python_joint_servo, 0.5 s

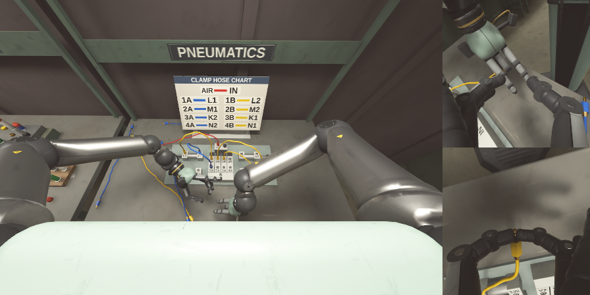R joints 67 18 -123 120 -62 -40 107, 251 -69 66, 4 5 -100, 17 98 5, 0, tips 0 -11 129, 23 95 136, 0 7 131, -23 89 139. L joints 64 47 -105 101 -46 39 79, 291 72 179, -56 -70 -44, -59 71 -37, 29, tips 0 24 145, 23 -101 131, 0 -22 147, -23 -38 147. Torso joints 925. Base. Head 0 57. Camera 125 1 817, 54 0 -84, 0 -100 0
right.servo_j([1.177, 0.320, -2.139, 2.091, -1.076, -0.705, 1.867])
right.gripper.move(0.000)
right.move_thumb(0.000, -0.011, 0.129)
right.move_index(0.023, 0.095, 0.136)
right.move_middle(0.000, 0.007, 0.131)
right.move_ring(-0.023, 0.089, 0.139)
left.servo_j([1.120, 0.824, -1.837, 1.771, -0.797, 0.678, 1.375])
left.gripper.move(0.029)
left.move_thumb(0.000, 0.024, 0.145)
left.move_index(0.023, -0.101, 0.131)
left.move_middle(0.000, -0.022, 0.147)
left.move_ring(-0.023, -0.038, 0.147)
torso.move(0.925)
base.move(0.000, 0.000, 0.000)
head.move(0.000, 0.999)

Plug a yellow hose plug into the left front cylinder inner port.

right.servo_j([1.266, 0.735, -2.180, 2.277, -1.002, -0.697, 0.969])
right.move_thumb(0.000, -0.001, 0.123)
right.move_index(0.023, 0.089, 0.139)
right.move_middle(0.000, -0.008, 0.121)
right.move_ring(-0.023, 0.090, 0.138)
left.servo_j([1.062, 0.578, -1.791, 1.749, -0.693, 0.496, 1.572])
left.gripper.move(0.030)
left.move_thumb(0.000, 0.025, 0.145)
left.move_index(0.023, -0.103, 0.129)
left.move_middle(0.000, -0.023, 0.147)
